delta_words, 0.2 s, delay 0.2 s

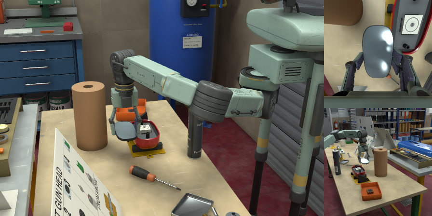R -124 575 1159, -1 100 -1, 97 1 25, 70. Base. Camera 690, 0 39 92, 100 -1 0

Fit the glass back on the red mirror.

R right 51 up 10 away 76 tipaway 0 close 11 B500500500
